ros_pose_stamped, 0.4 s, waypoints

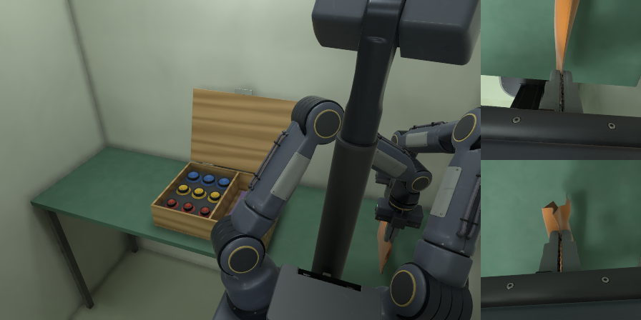R 513 -170 167, 0 0 -100, 0 -100 0, 2. L 334 -168 167, 1 0 -100, 0 -100 0, 2. Base. Camera -420 22 846, 79 28 -54, 34 -94 0
right_pose: {position: {x: 0.5135, y: -0.1700, z: 0.1665}, orientation: {x: -1.000, y: 0.001, z: -0.002, w: 0.002}}
right_gripper: {position: 0.0021}
left_pose: {position: {x: 0.3339, y: -0.1678, z: 0.1673}, orientation: {x: -1.000, y: -0.002, z: -0.004, w: 0.001}}
left_gripper: {position: 0.0022}
base: {forward: 0.0000, left: 0.0000, turn_left: 0.000}

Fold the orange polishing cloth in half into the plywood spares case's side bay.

right_pose: {position: {x: 0.5214, y: -0.1229, z: 0.1949}, orientation: {x: -1.000, y: 0.000, z: -0.004, w: 0.002}}
right_gripper: {position: 0.0000}
left_pose: {position: {x: 0.3402, y: -0.1213, z: 0.1949}, orientation: {x: -1.000, y: -0.002, z: -0.003, w: 0.003}}
left_gripper: {position: 0.0000}
